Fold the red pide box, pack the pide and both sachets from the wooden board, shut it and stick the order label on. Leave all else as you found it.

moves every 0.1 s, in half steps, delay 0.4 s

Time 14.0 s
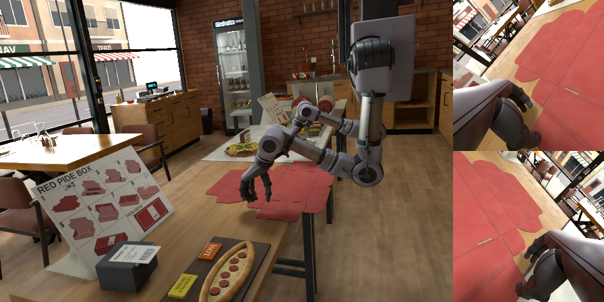C516 R570620637518598504402518506045t518518624i523579626m505578626r487577622l466578609e656595608 L517620515509598484572482433045t515483624i523423625m505423626r487423622l466422609e603597498

Rt489516489i501504496m500506495r499510492
Rt496503499i499492507m500498501r500499501l499506494
Rt503498501i497470515m500479512r501487509l500500499
Rt504497502i495452509m500455512r503467513l504484508
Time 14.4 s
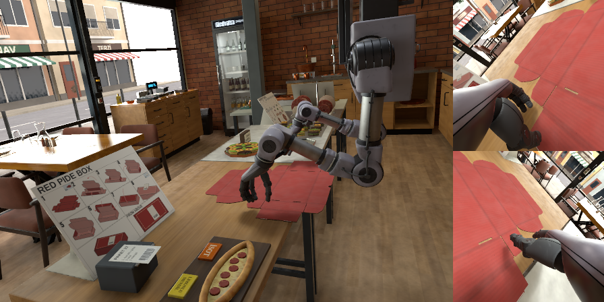C516 R570620637518598504402518506041t573583588i529636604m505643612r482629611l459606600e656595608 L517620515509598484572482433045t515483624i523423625m505423626r487423622l466422609e603597498

Rt505495503i496454500m500446502r505451506l508464510
Ri497469492m500458493r504454496l509459501
Rm500479492r502473493l506469494
Rl503484493
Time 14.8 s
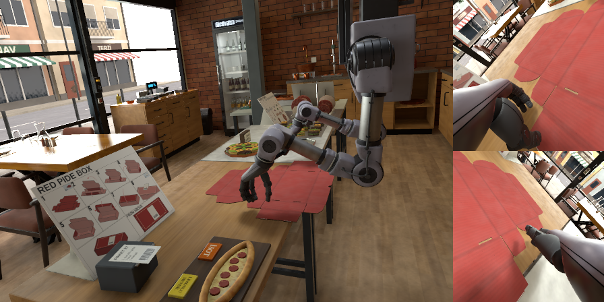C516 R570620637518598504402518506021t559601576i529630608m505643611r481637605l456619589e656595608 L518620515509598484572482433045t515483624i523423625m505423626r487423622l466422609e603597498

Rr500496497
R493500500r500498498 L506500501501502502500t500499500i500502500m500502500r500502500l500501500
R456502495496498500500l500499500 L532502506511514502500t500495500i500505500m500505500r500505500l501504500
R416502492493498500500 L559502510520526506500m500506500
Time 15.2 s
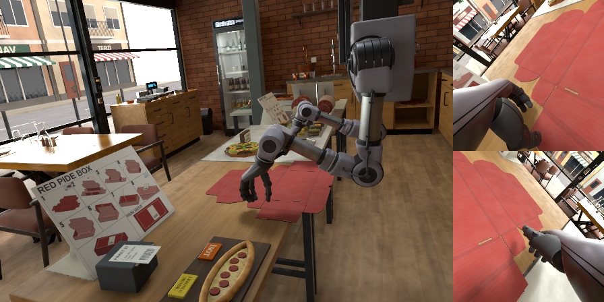C516 R570620637518598504402518506000t564596579i524581606m505586612r486582608l466575594e656595608 L518620515509598484572482433045t515483624i523423625m505423626r487423622l466422609e603597498

R391502489490500499500 L572500509527532509500t500496500i500505500m500506500r500505500l501504500
R388502489490500499500 L576500511529534508500t500497500i500505500m500506500r500505500l501504500
R389504490490498499500 L580502513529534508500t500497500i500505500m500506500r500505500l501504500
R392504491490498499500 L578502514529534508500t500497500i499505500m500506500r500505500l501505500
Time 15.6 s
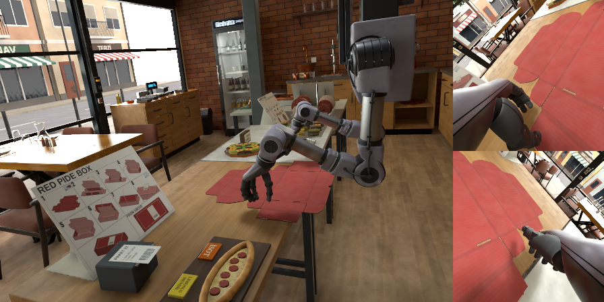C516 R567620637518598503402518506000t564596579i524580605m505584611r486578606l467569591e652596607 L520620516508599487569485430042t515482624i523425625m505425626r487425622l466424609e605597497

R392502491490500499500 L580502513530534507500t500496500i499505500m500506500r500505500l501505500
R389502490491500501500 L580500513530534507500i499505500m500506500r500505500l501505500
R394504490491500501500 L576500511530532507500t500496501i499506500m500506500r500505500l501505500
R392504491491500501500 L577502512530534507500t500496501i499506500m500506500r500505500l501505500
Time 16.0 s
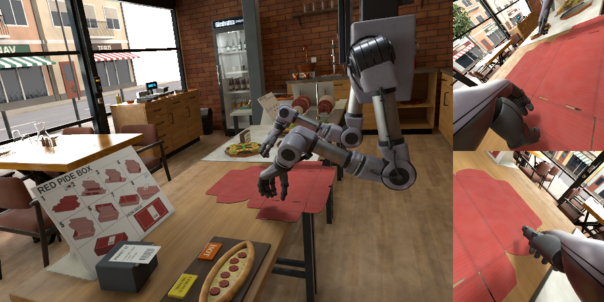C516 R544621634519598495402520503000t564596579i524580605m505584611r486578606l467569591e626597603 L535620519500600504551503414030t515478624i522432625m505433626r487431622l467429609e621595480

R392504491491500501500 L577504512530534507500t500495500i499506500m500506500r500505500l501505500
R389504490491500501500 L575504514530534509500t500493500i499506500m500506500r500505500l501506500
R390504492491500501500 L575504514530534509500t500493500i499506500m500506500r500505500l501506500
R398506492491500501500 L571504514529532508500t500494500i499506500r500506500l501506500
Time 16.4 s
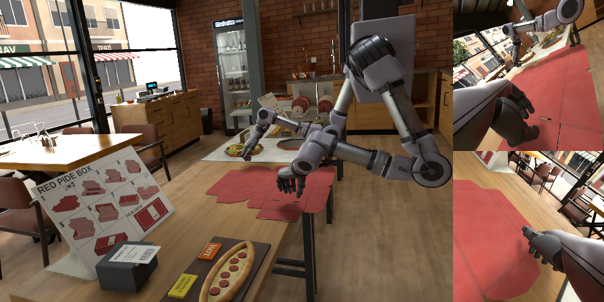C516 R522622632521597488402521501000t564596579i524580605m505584611r486578606l467569591e605591604 L551620522498597524529523407020t515474624i522438626m505440626r488437622l468435609e631586459

R436514496 L543518508518520503500t500494499m500502499r500506500l501506500
R474524500 L518534503t500493499i500503499
R499534503 L506542501
R501534502 L503540501t500496500
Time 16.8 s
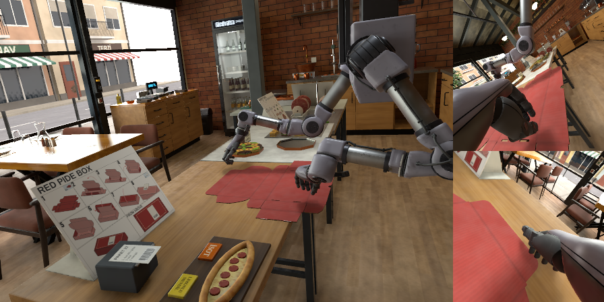C516 R499623629522596481402522499000t564596579i524580605m505584611r486578606l467569591e585580607 L567621526500591543504542410005t515467625i521445626m505448626r488444622l470442610e635576445

R502530499 L498536501t500496499i500503499m500501500
R508522497 L497530499500502500500
R523514492 L500518500t501492497i499507498m500503499
R534506486 L502506499500500500500t501487495i499509496m500504498
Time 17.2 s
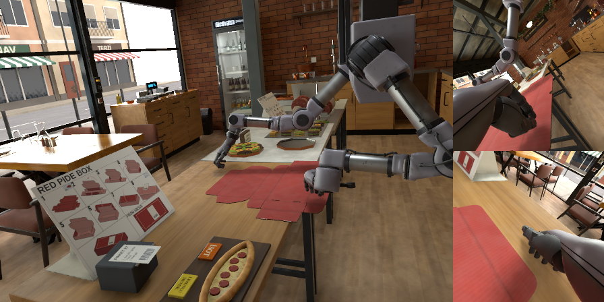C516 R491627629522595479402522499000t564596579i524580605m505584611r486578606l467569591e578573609 L573626527503587550496550413000t515460624i521449626m505450625r489449622l471448610e636576446

R532502484 L502490499t501496498i500505498m500501499
R526500488 L500474500t501498500i500503499
R514500496 L497450502
R506500498 L493434507t500498499i500503499m500501500
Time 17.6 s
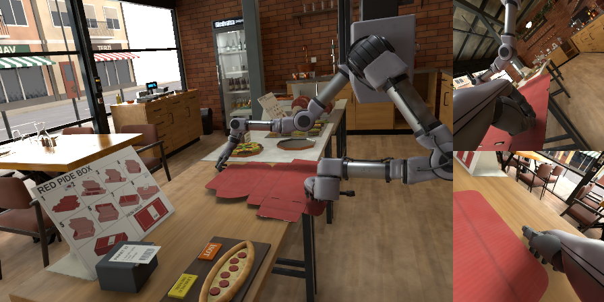C516 R493631628521596479402521499000t564596579i524580605m505584611r486578606l467569591e580576608 L572632527503587550495550413000t515458624i521448626m505450625r489449622l471448610e636579450

L471448528503504501500
L444470553506508498500
L423486573508510497500
Ri500500499 L418492579508510497500
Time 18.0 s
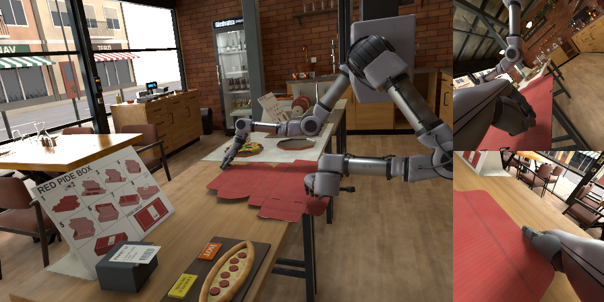C516 R498632626521596479402521499000t564596579i524580605m505584611r486578606l467569591e585580606 L572627527503587550496550413000t515459624i521448626m505450625r489449622l471448610e636577447

L417496577509510499500t501496499i500503499
L417496577509510499500
L416496577507508500500
L416494577506508498500
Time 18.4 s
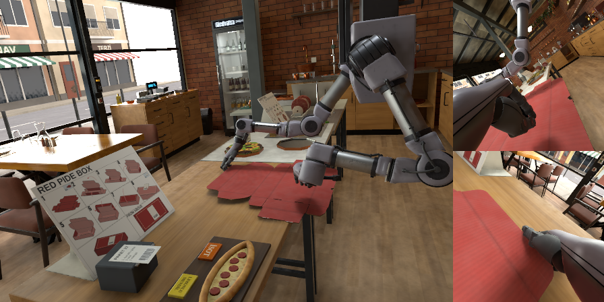C516 R499632626521596479402521499000t564596579i524580605m505584611r486578606l467569591e586580605 L563619536506585552492553415000t515459624i521449626m505450625r489449622l471448610e628587459

L416496577506510498500
Ri500500501 L416496577507510500500
L417496577507510500500
L419496573507508500500
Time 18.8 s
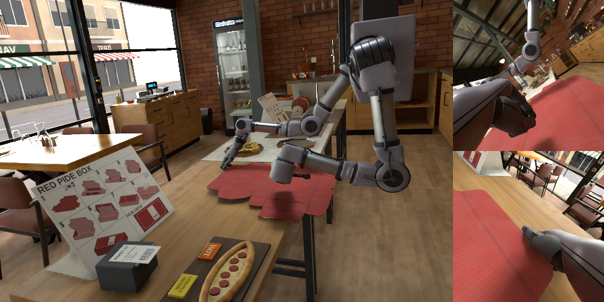C516 R498632626521596479402521499000t564596579i524580604m505584611r486578606l467569591e586580605 L546618552510582557487558419000t515459624i521449626m505450625r489449622l471448610e611597483

L419496573509508499500t500497499i500503499
L420498572506508498500
L435510558504506500500
L454528544503504501500
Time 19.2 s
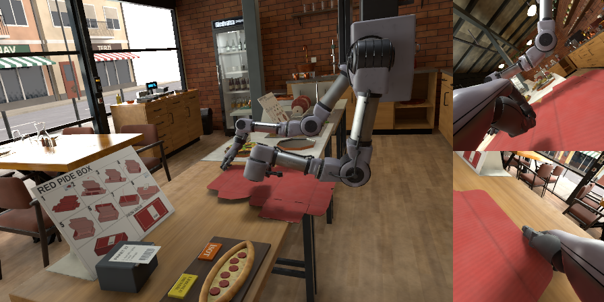C516 R498632626521596479402521499000t564596579i524580605m505584611r486578606l467569591e586580605 L529618569516578560482562424000t515459624i521449626m505450625r489449622l471448610e591596501

L479548518
Ri500500499 L495556503
L501548497
L502536499
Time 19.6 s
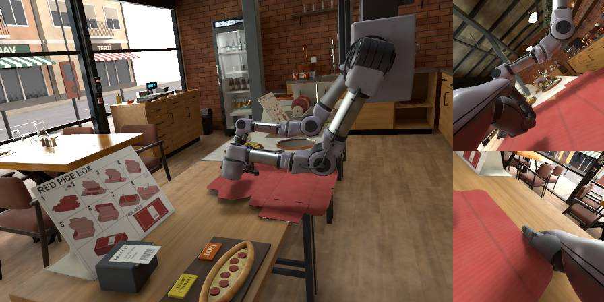C516 R498632626521596479402521499000t564596579i524580605m505584611r486578606l467569591e586580605 L513617583521575563478566428000t515459624i521449626m505450625r489449622l471448610e570588512

L500528500
L500530500t502486495i499510496m500504498
L503534501500500500500t503476488i499518492m500508496
L506536501t504474485i498525489m500511494r500504500l501504500
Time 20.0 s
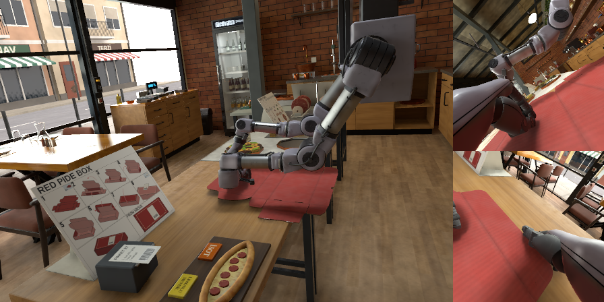C516 R499632626521596479402521499000t564596579i524580605m505584611r486578606l467569591e586580605 L510627586521574563477567429000t515459624i521449626m505450625r489449622l471448610e563584514

L507532503t503480489i498523490m500510495
Ri500497498 L508526502t503486493i498520492m500509496
Rm500501501 Lt502491497i499516494m500508498r500504498
Ri500497497 Lt502497499i499514495m500507499r500503499
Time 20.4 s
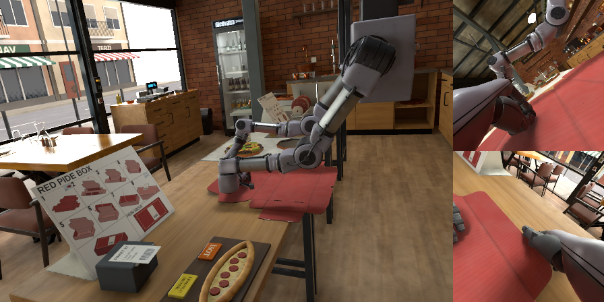C516 R498632625522595479402522499000t564596579i524582606m505584611r486578606l467569591e586580606 L509631585521574564477567430000t515452621i521446627m505448625r489449622l471448610e561583514

R502494499i500497497 Lt501502501i499511496m500505499r500502499
R511484495i500496497 Lt501503501m500505499
R521474491
R527468490499498506500i500496497
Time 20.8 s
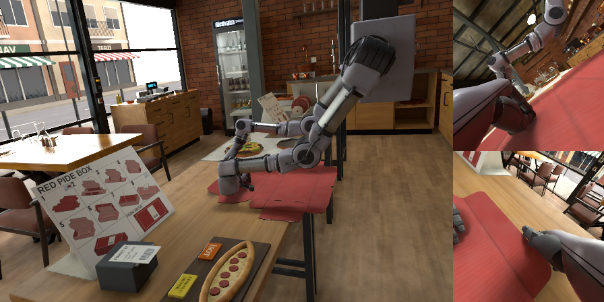C516 R498632625522595480402522499000t564596579i524582606m505583611r486578606l467569591e585580605 L509632586521573565476568431000t515450621i521445627m505448625r489452622l472452610e560582514

R530468488498498508500i500495497
R534470486499498510500
R536474486499500513500i500494497
R538480485499500517500
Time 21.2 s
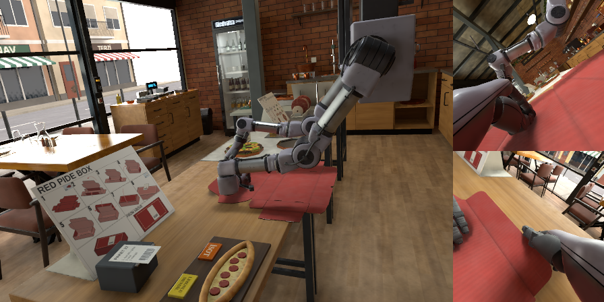C516 R500630625521596480402522499000t564596579i524582605m505584611r486578606l467569591e587582604 L509632586521573565476568431000t515451621i521445627m505448625r489453622l472452610e560582514

R544488484499498520500
R547500484500498522500i499494498
R547508484500498522500
R536510489499500517500
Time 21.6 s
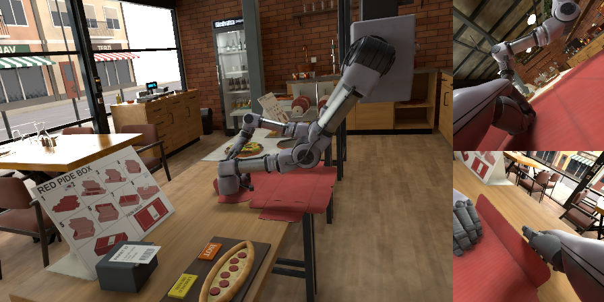C516 R505624622515597479401515499000t564596579i524582605m505584612r486578606l467569591e594586601 L509632586521573565476568431000t515451621i521445627m505448625r489453622l472452610e560582514

R525508494499500510500i499494499
hold
R507508500499498498500i500500502m500498499
R497504502500498496500i500504502m500496499
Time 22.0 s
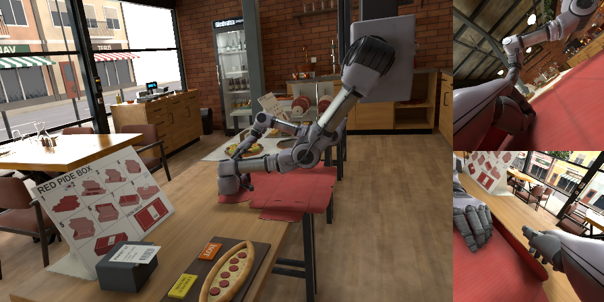C516 R512622619500598479400499499000t564596579i524581604m505584612r486578606l467569591e607592596 L509632586521573565476568431000t515451621i521445627m505448625r489453622l472452610e560582514

R487500509
R471494514500500493500i500504501m500495500
R459490521501500490500i500504501 L510524501
R461484528500500493500 L512512500
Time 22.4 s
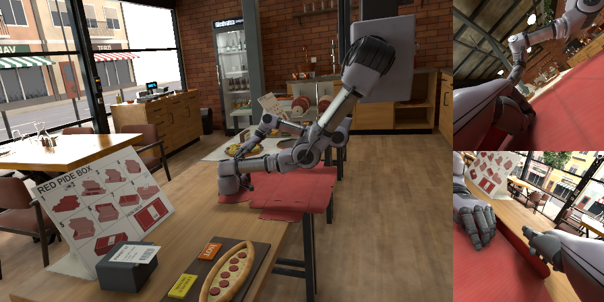C516 R514623619495598479400494499000t564596579i524576603m505587611r486578606l467569591e611593595 L509632586521573565476568431000t515451621i521445627m505448625r489453622l472452610e560582514

R473480532m500497499 L515496497
R491480534i500499500 L517480496
R504480536i500499500m500501500 L516468495t501499500i499508497m500502499r500497500l499496500
R525474550500500504500m500502500 L506452498t501496499m500502499
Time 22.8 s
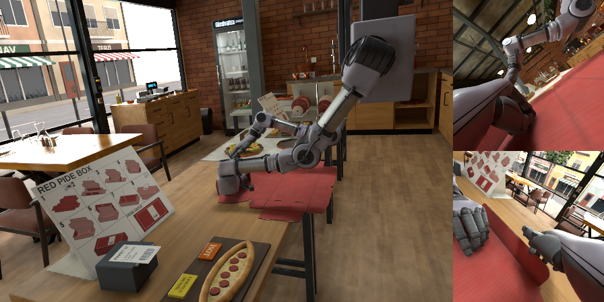C516 R508621621499598479400499499000t564596579i524580605m505585612r486579606l467569591e603591599 L509632586521573565476568431000t515451621i521445627m505448625r489453622l472452610e560582514

R549470561501500509500 L501446502t501494498i499507497
R569470567500500512500 L501444502t501493498i499508497
R569472563499500510500 L504450500t501493497i499509496m500503498
R545482540499500506500 L502468499t502492497i499510496
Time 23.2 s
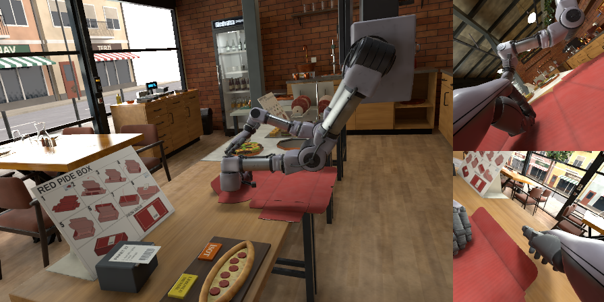C516 R504617628500598479400500499000t564596579i524581605m505582611r486579606l467569591e599588606 L512628585521575563477567429000t515455623i521448626m505451625r489453621l472451610e565585513

Lt501500500i499506498m500501499r500499500
R499500498498500501500 L497498499t500503501i500504499
Lm500500499
Lt500502500
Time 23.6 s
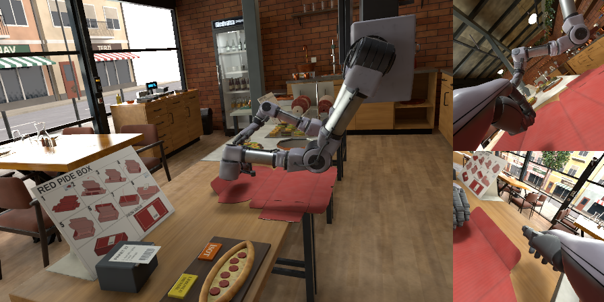C516 R516610641493598479400493499000t564596579i524580605m505584611r486579606l467569591e612591620 L512617585521575563477567429000t515454622i521447626m505450625r489451621l471448610e568587513

hold
hold
Lt502501500i500497501m500500501
Lt523490496i503472503m500486506r499493502l500499500
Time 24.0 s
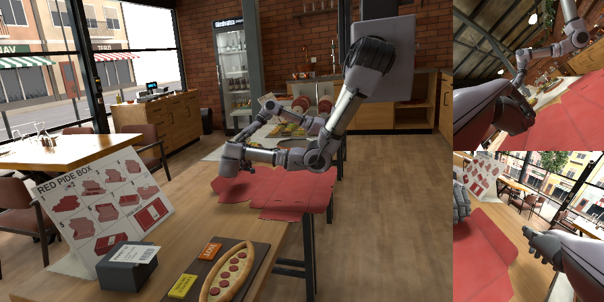C516 R518609642492597479400492499000t564596579i524580605m505584611r486579606l467569591e615591623 L512615585521575563477567429000t515456623i521447626m505450625r489450621l471448610e569587513

Lt541477486i506438494m500452507r497470505l497487502
Lt543463471i508423476m500416490r494433497l492460497
Lt524456461i506440471m500416473r493424482l488444486
Lt499461465r494442475l489448476
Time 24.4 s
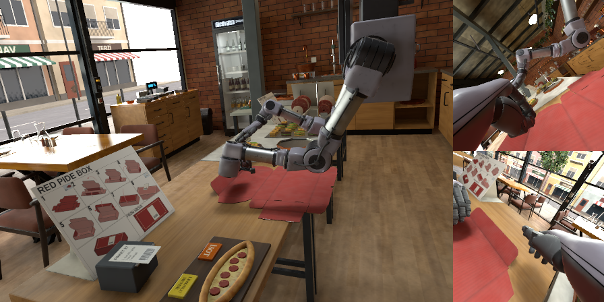C516 R518609643492597479400492499000t564596579i524580605m505584611r486579606l467569591e615591623 L512615585521574563477567429000t515456622i521446626m505450625r489450621l471448610e569587513

Lt491476480r497470479l493468479
Lt493490493i501495495m500494494r499487488
Lt499497498i500497496m500497496r499494493l499495494
Ri500503502m500501501 Lt497497499i500497496
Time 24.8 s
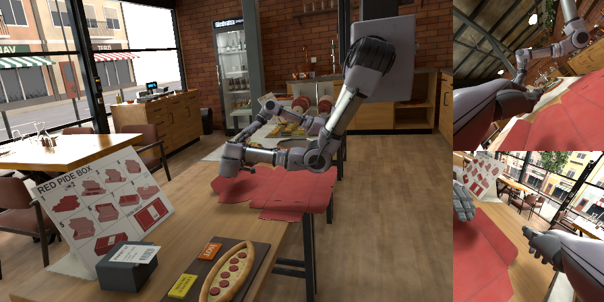C516 R518609643492597479400492499000t564596579i524580605m505584611r486579606l467569591e615591623 L512615585521574563477567429036t565422596i529371611m505369621r483387621l463411608e569587513

Rt498502499i501517507m500510506r500503502 Lt498498499i500497496m500500499
Rt495505497i503537508m500532509r498520508l498508505 Li500498498m500501500
Rt497505495i505550496m500553500r496543506l495526508 Lt501500500m500501500
Rt494505497i504539489m500552489r495555493l491542501 Lm500496495
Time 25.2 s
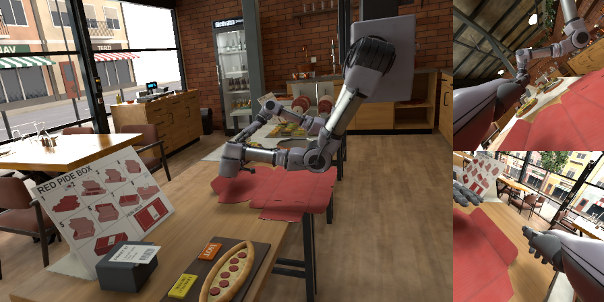C516 R518609643492597479400492499000t564596579i524580605m505584611r486579606l467569591e615591623 L512615585521574563477567429030t558398576i530359600m505347603r480357599l456379587e569587513

Rt495504498i502522487m500534485r496543484l491542489
Rt495503499i501509492m500516488r498522486l495524490 Li500500499
Ri501506494m500507493r499508493l498510493 Lt498499500
Rr500503497l499504496 Li500501500m500501500
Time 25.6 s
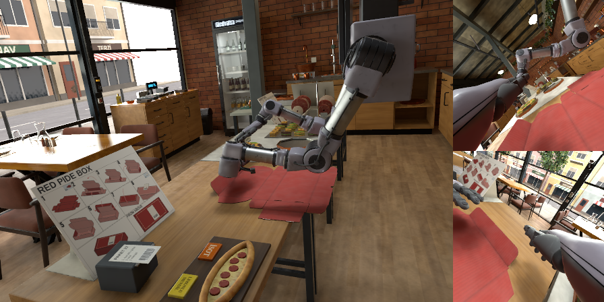C516 R518609643492597479400492499002t561600577i527618613m505616620r484600615l465579597e615591623 L512615585521574563477567429027t556396575i530356597m505352608r480355597l456378585e569587513

R501496502 L500496500
R501482502r500501499e500482500 L500482500t501500500i500500501m500497496e502482499
R500464500e500464500 L500466500m500494493e502464499
R498456501e499454498 L500456500e500454500
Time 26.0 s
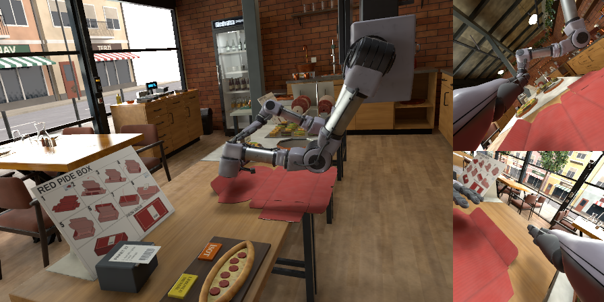C516 R518609643492597479400492499028t556604574i530641599m505652604r480643599l456619589e615591623 L512615585521574563477567429029t557397574i530357597m505349606r480355597l456378585e569587513

R498458501e499456498 L499458498e500456500
R500470500e500466500 L500470500t499500500i500500499e500466500
Re502482499 L500484500m500501500e500482500
L500496500i500500499
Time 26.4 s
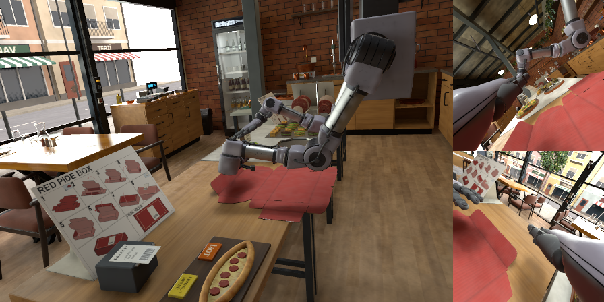C516 R518605643492597479400492499029t555604574i530643597m505653602r480645597l456622585e615587624 L512611585521574563477567429028t557396574i530356597m505351607r480355597l456378585e569584513

Lm500501500
R500498500 Lm500495494
hold
B499499501
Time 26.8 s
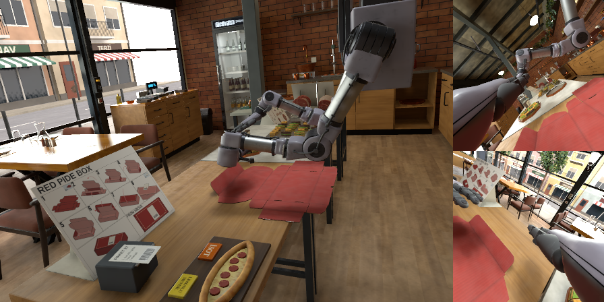C516 R518599643492597479400492499029t555604574i530643597m505653602r480645597l456622585e615580624 L512605585521574563477567429028t556396574i530357597m505350606r480355597l456378585e569576513

B495495507
B489488518
B481479531
B473470544
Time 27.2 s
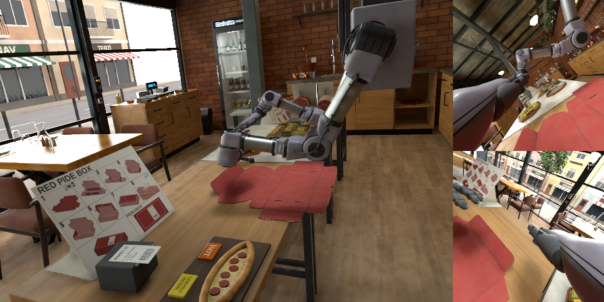C516 R518599643492597479400492499029t555604574i530643597m505653602r480645597l456622585e615581624 L512605585521574563477567429028t556396574i530357596m505351607r480355597l456378585e568577513

B466463553
B461456562
B458451568
B456447574
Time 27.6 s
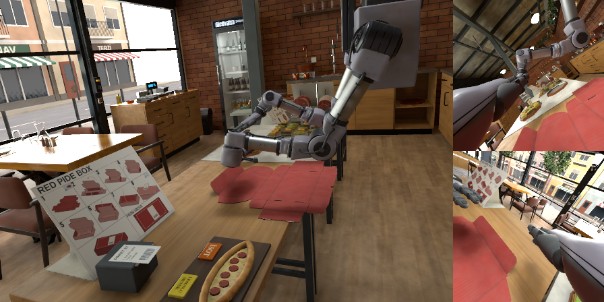C516 R518599640493597478401492494029t555604574i530643597m505653602r480645597l456622585e617581626 L514605582518575564480567428028t556396574i530357596m505350606r480355597l456378585e575577514

B455448575
B455448574
B456449572
B460453566
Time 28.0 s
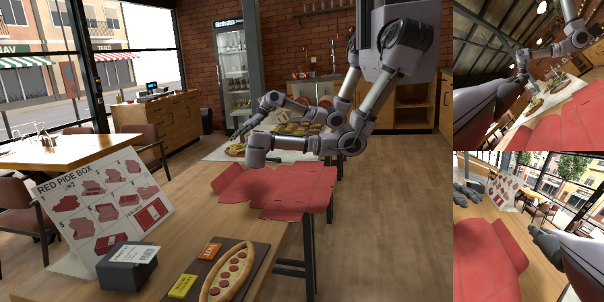C516 R522599632497597478403492477029t555604574i530643597m505653602r480645597l456622585e622581635 L529605575507575566493567426028t556396574i530357596m505350606r480355597l456378585e600577517

B464458561
B469465551
B476473539
B483481528
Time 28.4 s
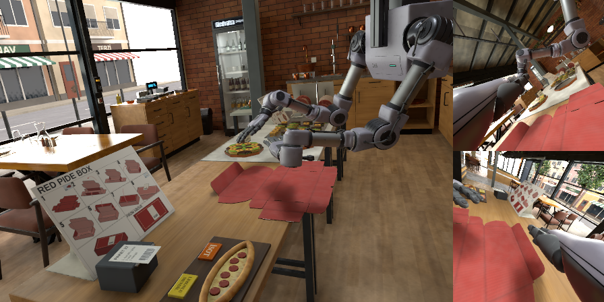C516 R530599624502597478410492457029t555604574i530643597m505653602r480645597l456622585e626581647 L548605569493574566509567426028t556396574i530357596m505350606r480355597l456378585e629577527

B491490516
hold
hold
hold
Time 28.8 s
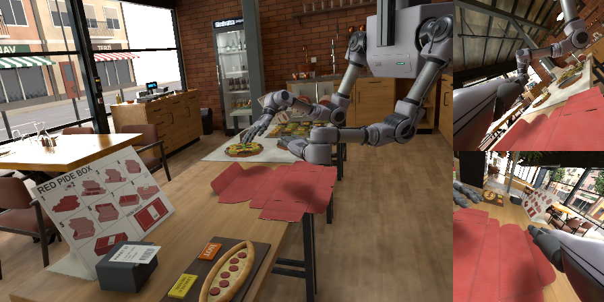C516 R535599619505597478417492444029t555604574i530643597m505653602r480645597l456622585e627581656 L562605568483574565520567428028t556396574i530357596m505350606r480355597l456378585e649577539

hold
hold
hold
hold
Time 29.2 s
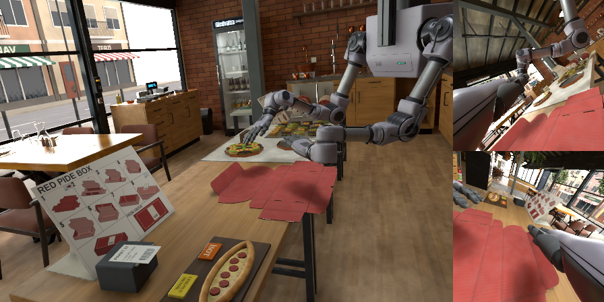C516 R536599618506597478419492442029t555604574i530643597m505653602r480645597l456622585e627581658 L564605567481574564522567429028t556396574i530357596m505350606r480355597l456378585e652577541

R507538520502482500500 L517516469490498496500
R514578543504464502500 L536534437480496493500
R520596561504456502500 L549544422476494491500
R521588567502460504500 L547542424478494491500
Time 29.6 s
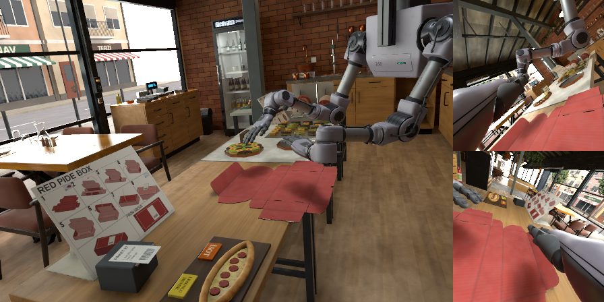C516 R536599618506597478419492442029t555604574i530643597m505653602r480645597l456622585e627581658 L564605567481574564522567429028t556396574i530357596m505350606r480355597l456378585e652577541

R519580577498464506500 L545542422476494491500
R519576585496468508500 L545544420476494491500
R518566591494472512500 L545544424476494491500
R516558599491478516500 L545544422476494491500
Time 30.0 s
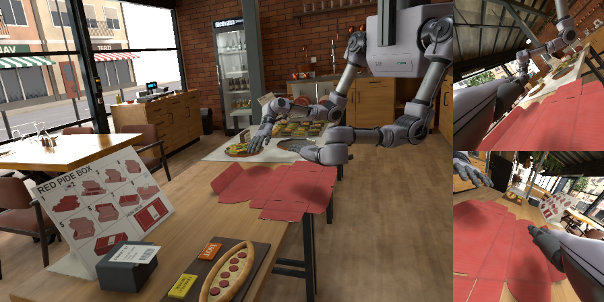C516 R539614627509598482435492424029t555604574i530643597m505653602r480645597l456622585e627579667 L571612555483583553527556422028t556396574i530357596m505350606r480355597l456378585e657579536

R514546603491484518500 L545542422476494491500
R512538607493488518500 L545542422476494491500
R508526604495492520500 L545542422474494491500
R502520594497496520500 L541542428476494493500
